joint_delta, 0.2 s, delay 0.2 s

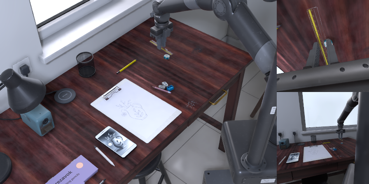R joints -31 55 8 65 -7 59 -1, 651 420 66, 0 1 -100, 63 -77 -1, 19. Camera -859 551 1207, 72 0 -69, -4 -100 -4

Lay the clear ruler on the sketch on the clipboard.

R441430506636499438560490
